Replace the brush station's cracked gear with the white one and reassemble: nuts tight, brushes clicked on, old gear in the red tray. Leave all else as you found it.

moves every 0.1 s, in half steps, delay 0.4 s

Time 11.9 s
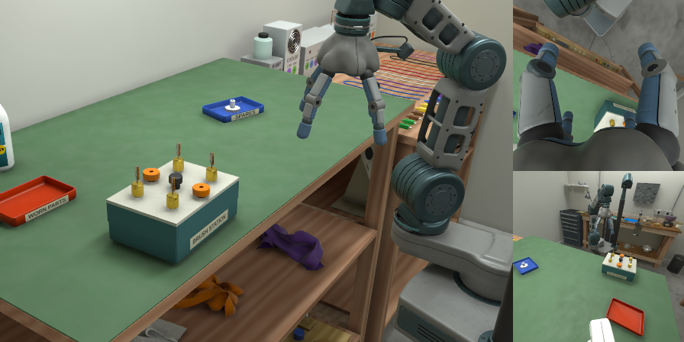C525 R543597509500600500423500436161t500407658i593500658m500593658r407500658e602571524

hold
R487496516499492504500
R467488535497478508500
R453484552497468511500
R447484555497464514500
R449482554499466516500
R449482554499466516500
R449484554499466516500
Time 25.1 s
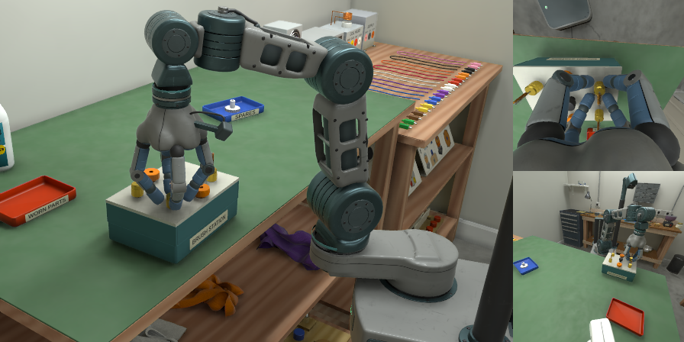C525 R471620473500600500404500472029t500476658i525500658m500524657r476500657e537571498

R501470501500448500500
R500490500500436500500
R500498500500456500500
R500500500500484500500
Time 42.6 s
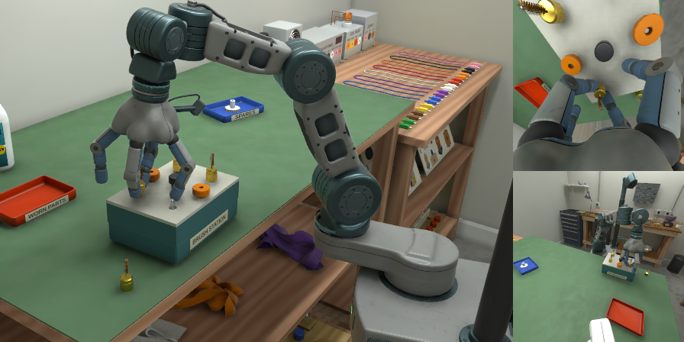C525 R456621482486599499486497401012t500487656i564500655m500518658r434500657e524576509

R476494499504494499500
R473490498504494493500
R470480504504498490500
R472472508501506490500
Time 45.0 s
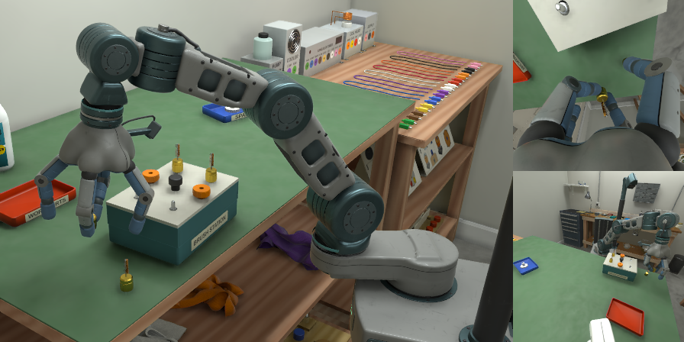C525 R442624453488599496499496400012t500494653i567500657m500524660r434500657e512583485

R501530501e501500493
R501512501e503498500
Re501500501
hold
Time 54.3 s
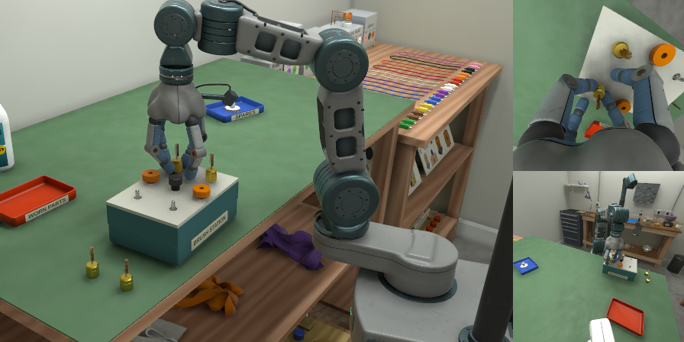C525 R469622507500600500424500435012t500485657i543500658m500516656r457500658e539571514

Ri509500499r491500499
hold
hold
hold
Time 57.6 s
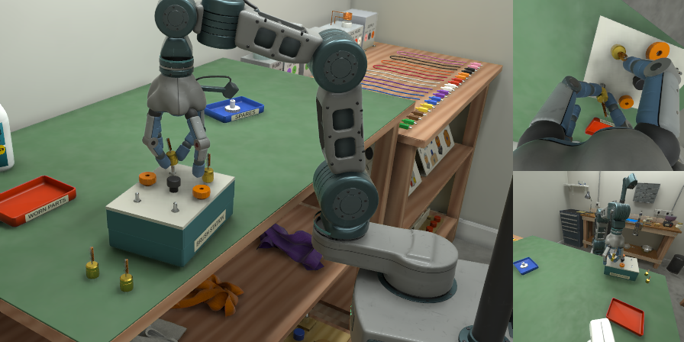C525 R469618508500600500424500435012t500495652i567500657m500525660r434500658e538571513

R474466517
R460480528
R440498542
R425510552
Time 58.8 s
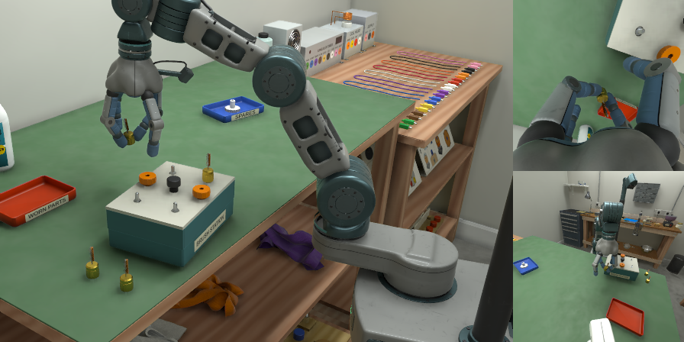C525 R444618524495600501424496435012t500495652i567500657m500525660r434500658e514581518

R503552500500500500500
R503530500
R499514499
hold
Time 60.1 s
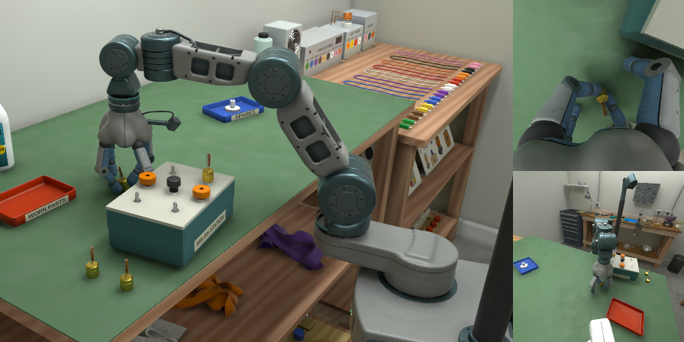C525 R441643527500600500424500435012t500494652i567500657m500525660r434500658e513582521

Rt500497503m500505503
Rm500497502
R499500499t500502501m500493501
Rm500493501
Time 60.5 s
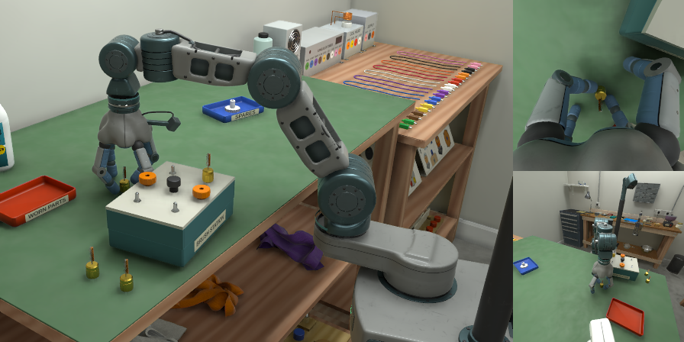C525 R441643527501600500424500435030t500482650i567500657m500531658r434500658e512583520

Rm500491499
hold
Rm500496497
R501494501t500490504i494500500m500505497r505500499
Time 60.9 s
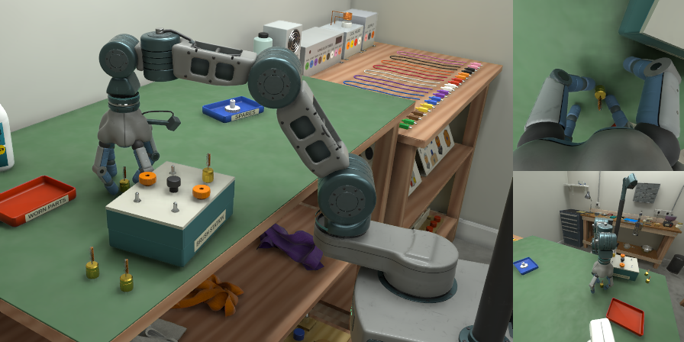C525 R441643526500600500424500435033t500479653i567500657m500531661r434500658e513583520

R501456501501500501500i488500500r511500500e497496480
R500414500500500506500i488500500m500506499r512500500e497494475
R504392493501500513500t500497501i488500500r512500500
R514394492503496517500i488500500r512500500
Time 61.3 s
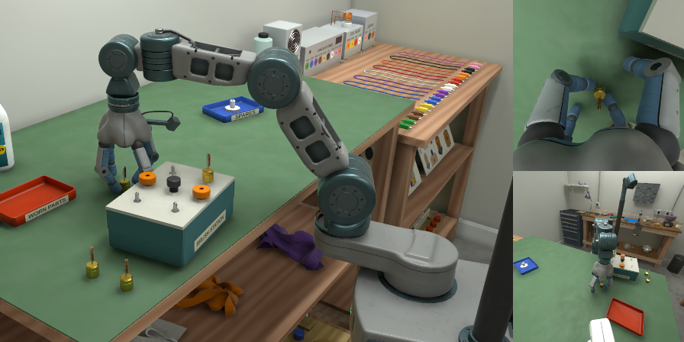C525 R441643526500600500424500435025t500480653i567500657m500524659r434500658e512583520

R537406483504486510500i488500500r512500500
R555422465503474500500i488500500r512500500
R569438454501468493500i488500500r513500500
R579450449500468492500i488500500r513500500
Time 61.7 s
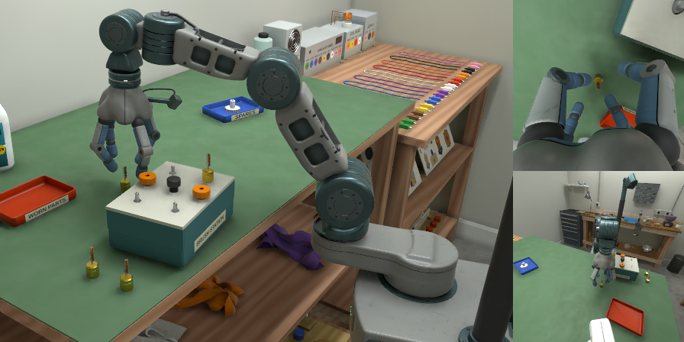C525 R441628526496600500424497435041t500470657i554500658m500530657r446500658e513581517

R585456447500468492500t500503500i496500499m500495499r504500499
R585462444500468492500t500511496i487500494m500484493r513500494
R582476447500468492500t500502500i495500499m500496499r505500499
R579492449499468490500t500505498i487500497m500492497r513500497
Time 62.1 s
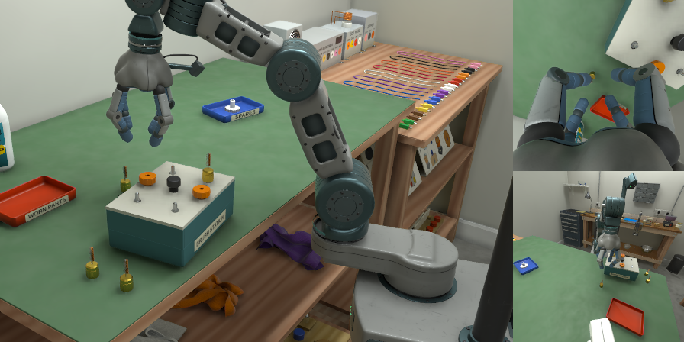C525 R452611520493600501435496424042t500470657i540500658m500530657r460500658e522576514

R582512449499468493500t500493503i502500503m500509504r497500503
R579524449499470496500t500494502m500509503
R554518466500480497500
hold
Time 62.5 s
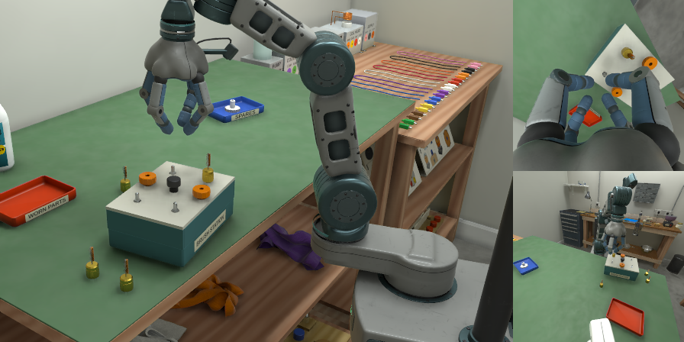C525 R470603509497600501455499411025t500477655i528500655m500521654r472500655e535572511

Rr499500500
R499500501
hold
hold
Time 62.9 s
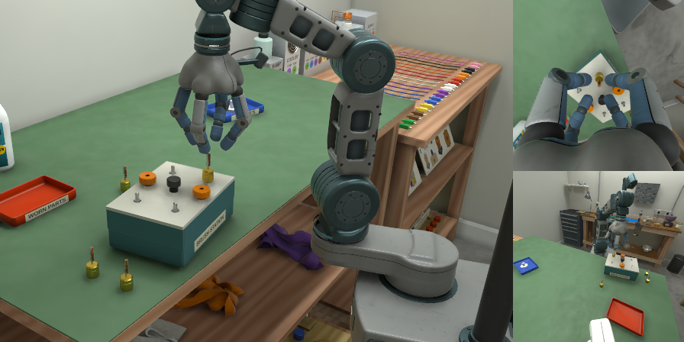C525 R485606499500600501473501404039t500470658i529500657m500529657r471500657e550570511

hold
hold
hold
R494506500499500501500t500502499i498500499m500498499r502500499
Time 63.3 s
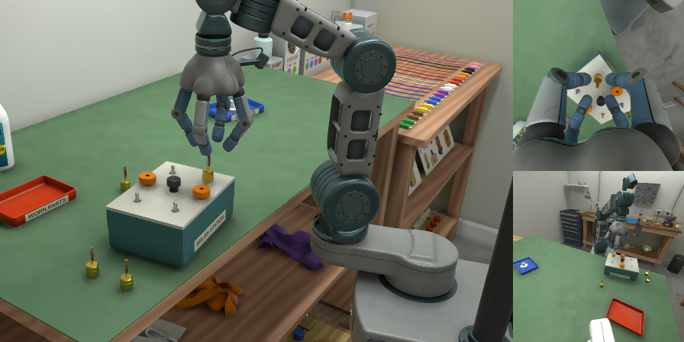C525 R485606499501600500474501404041t500470658i530500657m500530657r470500657e550570511

R490518499t500506498i492500497m500492497r508500497
R493548499t500502499i498500499m500498499r502500499
R496572499t500505499i493500498m500493498r507500498
R500566500t500501501i500500502m500500502r500500502
R501546501t500501500i498500500m500498500r502500500
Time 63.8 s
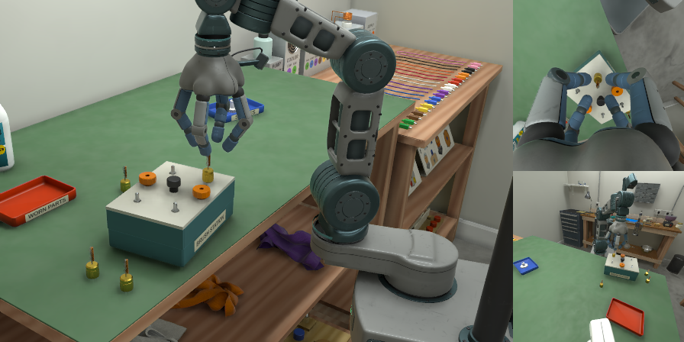C525 R485607499500600500474500404041t500470657i530500657m500530657r470500657e550570511

R501522501t500499501i502500502m500502502r498500502
R500506500t500503499i496500498m500496498r504500498
Rt500498501i502500501m500502501r498500501
Rt500499501i502500501m500502501r499500501
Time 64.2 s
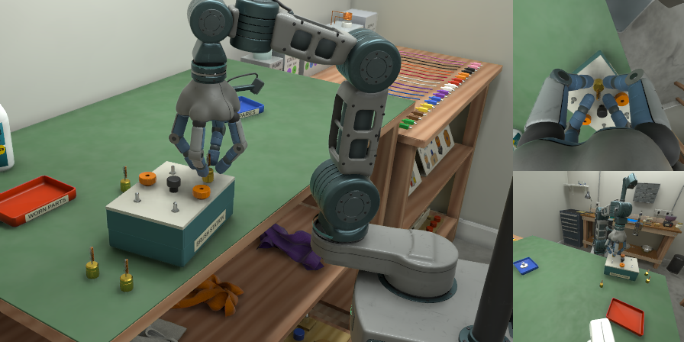C525 R483619499500600500474500404029t500475656i524500656m500524656r476500656e552570512

Rt500503501i498500502m500498502r501500502
Rm500497501r503500501
Rt500505500i495500500m500495500r505500500
Rt500505500i494500500m500494500r506500500
Rt500505500i494500500m500495500r505500500
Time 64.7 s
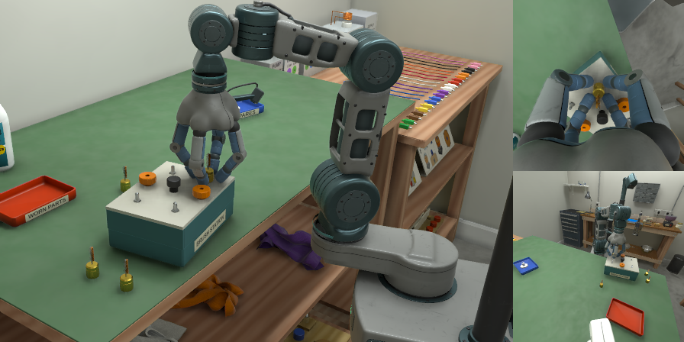C525 R484622499500600500474500404031t500474657i525500657m500525657r475500657e553570512

Rt500505500i494500500m500495500r505500500
Rt500501500i499500500m500499500r503500500
Rt500510495i484500491m500484492r515500492
Rt500520488i470500480m500470481r529500481
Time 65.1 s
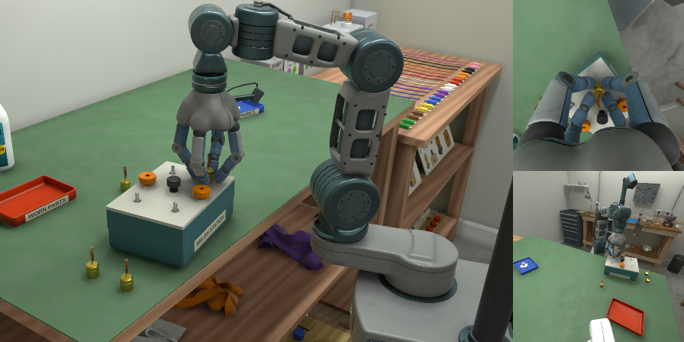C525 R484622499500600500474500404021t500480658i520500658m500520658r480500658e553570512

Rt500523485i465500475m500466476r534500476
Rt500518490i472500482m500472482r527500483
Rt500517490
Rr527500483
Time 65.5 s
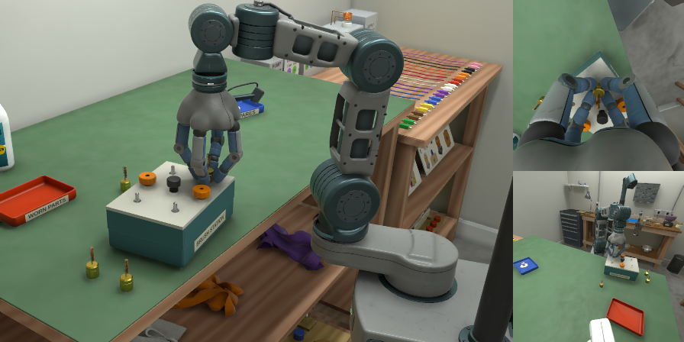C525 R484622499500600500474500404015t500483658i517500658m500517658r483500658e553570512

hold
hold
Rt500516491i507500499r493500499
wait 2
Ri508500500r492500500
Ri511500502r489500502
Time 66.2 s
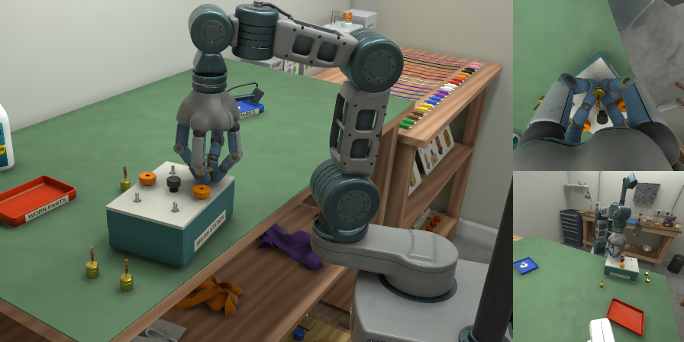C525 R484622499500600500474500404013t500485657i516500657m500516657r484500657e553570512

Ri512500502r488500502
Ri513500502r487500502
Ri513500502r487500502
hold
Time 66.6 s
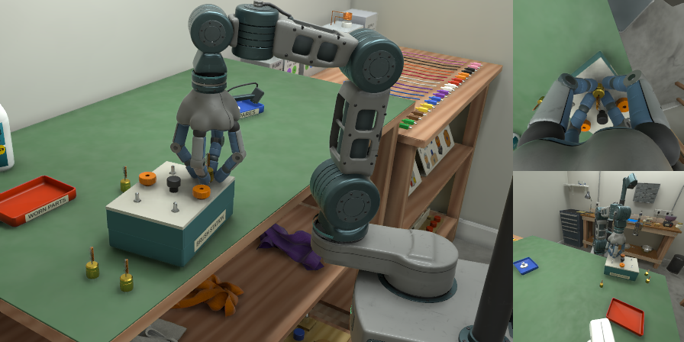C525 R484622499500600500474500404013t500484657i523500656m500516657r477500656e553570512

hold
hold
hold
Ri512500500r488500500
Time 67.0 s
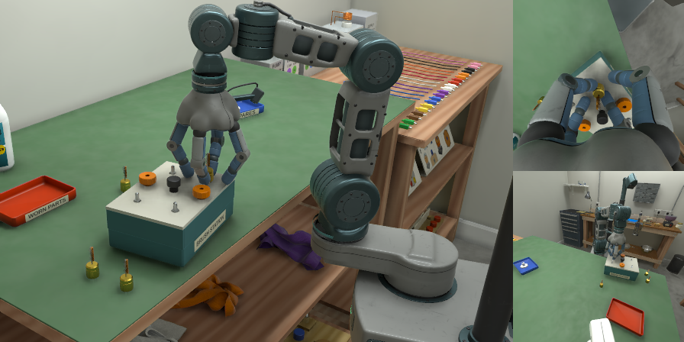C525 R484622499500600500474500404013t500484657i538500659m500516657r462500658e553570512

hold
Ri512500499r488500499
Ri511500499r488500499
Ri511500498r488500498
Ri509500499
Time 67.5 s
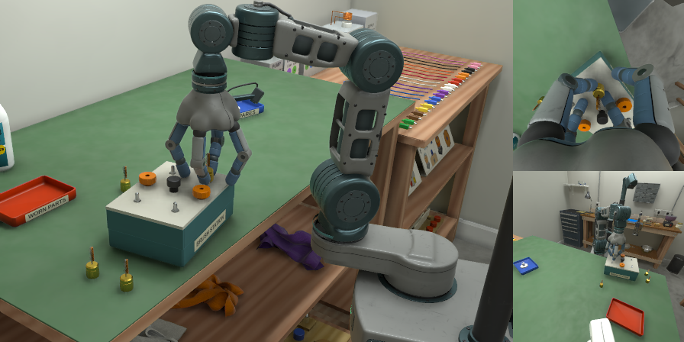C525 R484622499500600500474500404013t500484657i545500660m500516657r454500659e553570512

Ri506500499
hold
hold
R499500501500500492500
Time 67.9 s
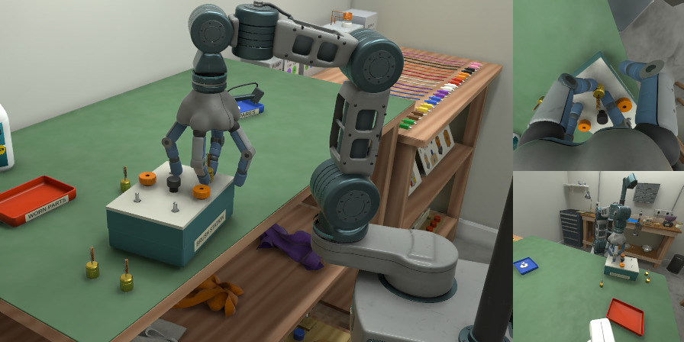C525 R484622499500600500474500404013t500484657i560500658m500516657r439500658e553570512

R497500500500500483500
R496498499499500479500
R497496500499500479500
R499500501r498500501
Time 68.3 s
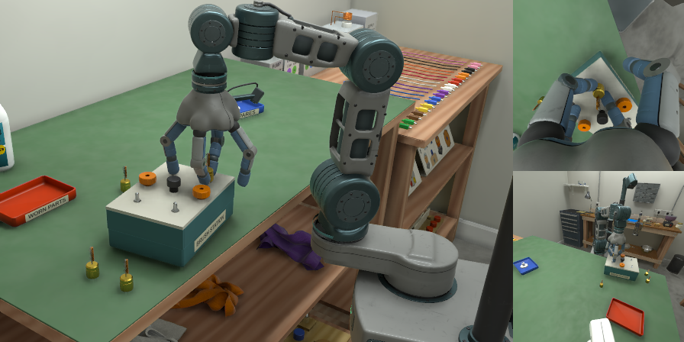C525 R484622499500600500474500404013t500484657i566500658m500516657r434500657e553570512

R499504501500500492500r499500502
Rr501500502
Rr501500502
R501506501500500497500m500477486
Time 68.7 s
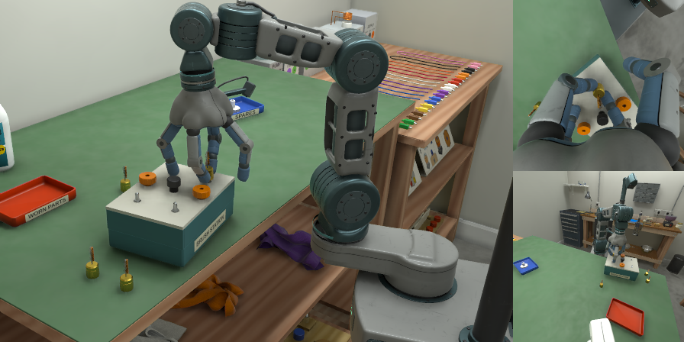C525 R483621499512599499474502404013t500484657i566500658m500516657r434500657e545570510

R503504500500500503500r499500502
R503500500500500511500
R503492500500500517500r499500498
R503482500500500520500r498500497
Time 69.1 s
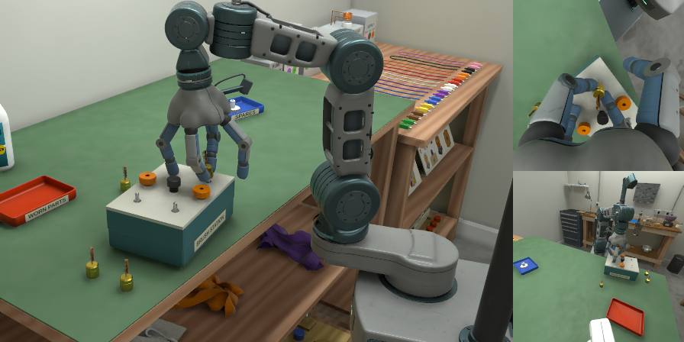C525 R483620499514599499474503404013t500484657i566500658m500516657r435500658e544570510

Rr499500498
hold
R499500499500500500500r501500500
hold
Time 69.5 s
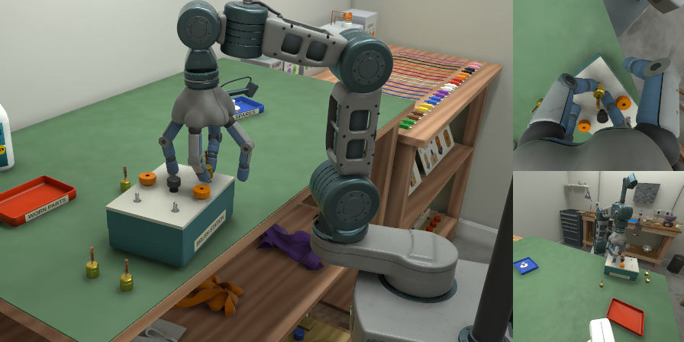C525 R483620499505600500474501404013t500485656i566500658m500517657r434500659e549570511

hold
R503482506
R506466511
R513468521
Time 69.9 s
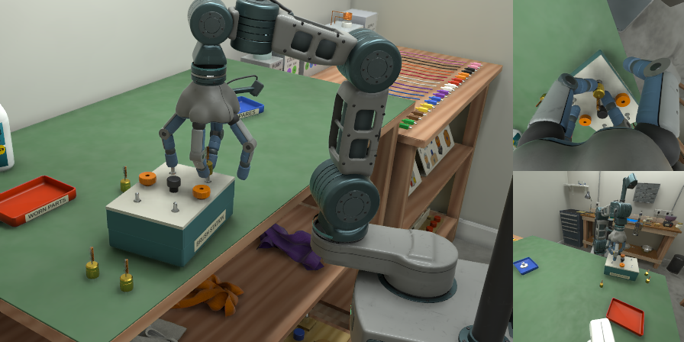C525 R483618499500600500474500404013t500485656i566500658m500517657r433500657e552570512

R518482533
R532498555501500499500
R544512572
R544520572
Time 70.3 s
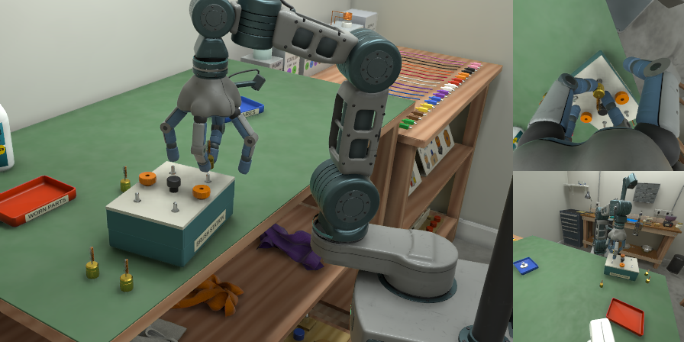C525 R484615500500600500474500404013t500485656i566500658m500517657r434500657e552570512

R538528561
R531544551
R528560545
R528572545
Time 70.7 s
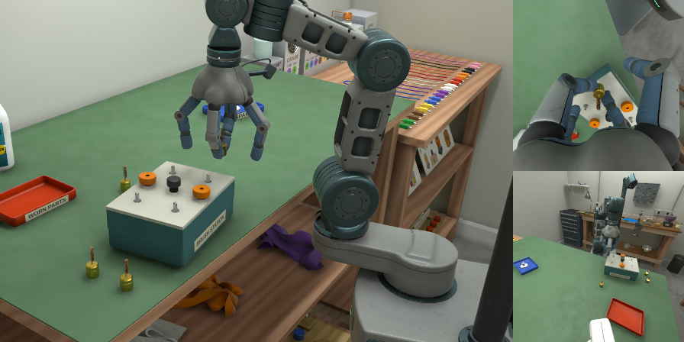C525 R490614510500600500474500404013t500485656i566500658m500517657r434500657e559571516

R527576544
R521574535
R514568526
R507552513
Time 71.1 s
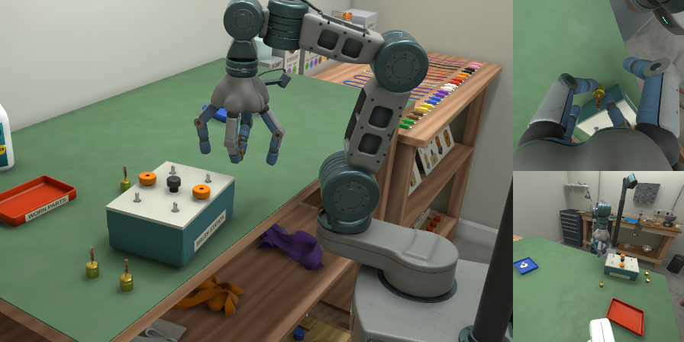C525 R497623522500600500474500404013t500485656i566500658m500517657r434500657e568572520

R504532504
R501514499
hold
hold
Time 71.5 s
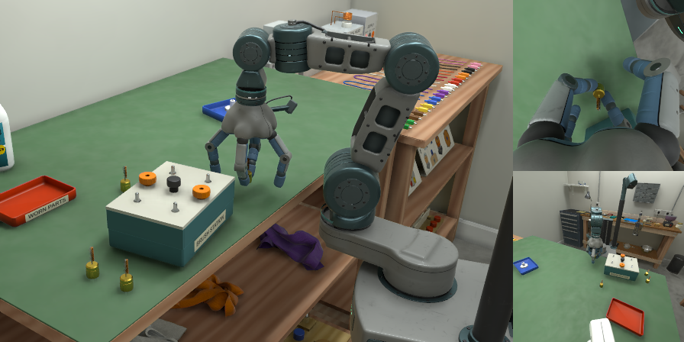C525 R502639530500600500474500403013t500485656i566500658m500517657r434500657e573573522

hold
R500502500
R500504500
hold
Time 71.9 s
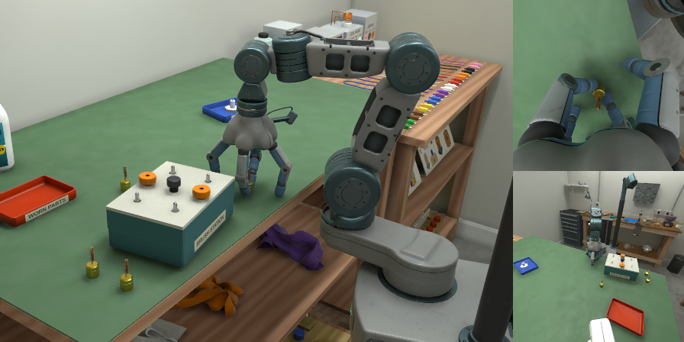C525 R502644531500600500474500404013t500485656i566500658m500517657r434500657e574573522

hold
Rt500489499m500507500
Rt500491498
Rt500491497m500507499
Rt500492500m500507499
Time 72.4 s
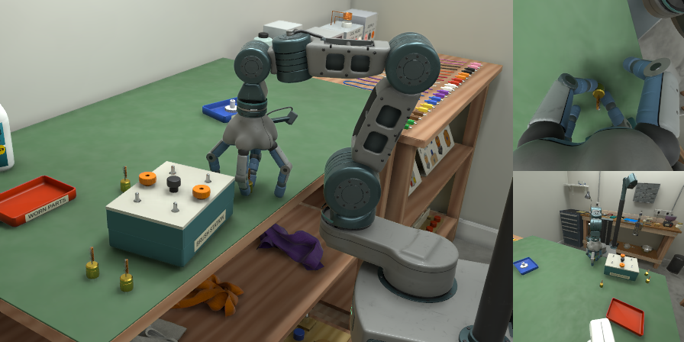C525 R502644530500600500474500403013t500485656i566500658m500516657r434500657e574573522

Rt500497502m500507499
Rt500500502m500506501
Rt500502502m500503502r500500501
hold
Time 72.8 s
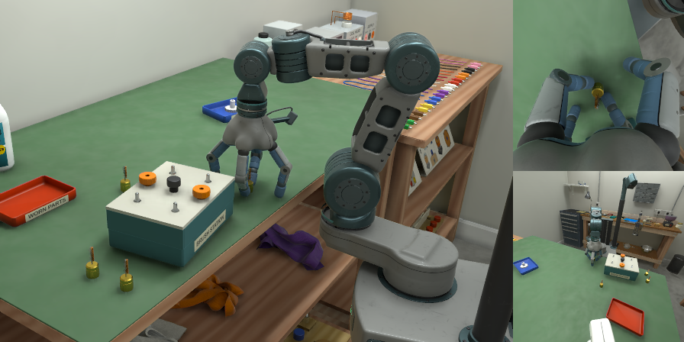C525 R502644530500600500474500404026t500476654i566500657m500521656r434500657e574573522

Rt500501501m500499502r500500502
Rt500502500m500499502r500500501
Rr500500499
Rm500500502r500500499
